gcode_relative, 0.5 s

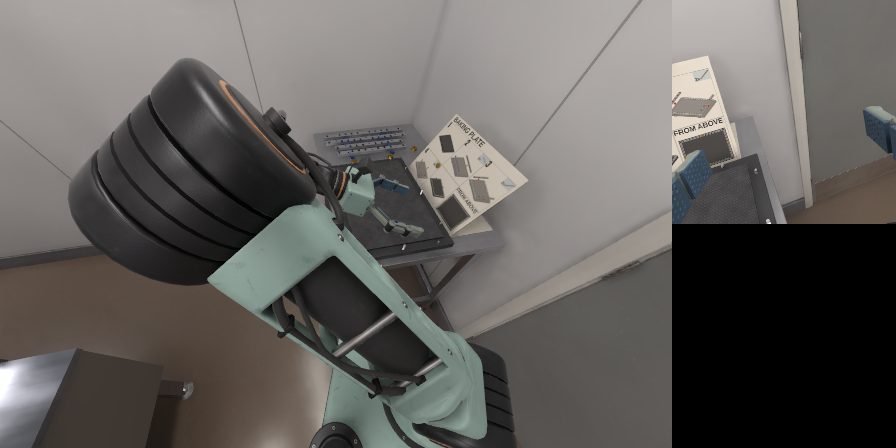R 382 45 309, 13 -93 -35, -98 -18 12, 138. Base. Head 12 52. Camera -7 151 715, 60 13 -79, 21 -98 0

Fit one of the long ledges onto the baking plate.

M100 (base) -1.0 81.3 -3.4
